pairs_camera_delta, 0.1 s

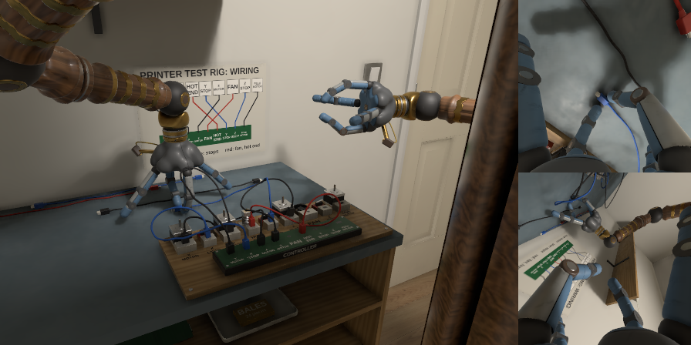R 176 -167 959, -99 5 -14, 1 -93 -37, 24, tips 0 -22 179, 146 0 157, 0 22 178, -146 0 158. L -209 85 984, -1 93 37, -57 -30 76, 23, tips 0 21 179, 146 0 158, 0 -21 179, -146 0 157. Base. Camera 451, 1 -93 -37

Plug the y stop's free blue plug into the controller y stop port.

R: position x=+0 y=+0 z=+0 thumb thumb_x=+0 thumb_y=+0 thumb_z=-1 index index_x=+0 index_y=+0 index_z=+0 middle middle_x=+0 middle_y=+0 middle_z=+1 ring ring_x=+1 ring_y=+0 ring_z=+0 | L: position x=+0 y=+2 z=+1 grip=-8 thumb thumb_x=+0 thumb_y=-4 thumb_z=+0 index index_x=-1 index_y=+0 index_z=+1 middle middle_x=+0 middle_y=+5 middle_z=+0 ring ring_x=+0 ring_y=+0 ring_z=+0 | base forward=+0 left=+0 turn_left=+0.0
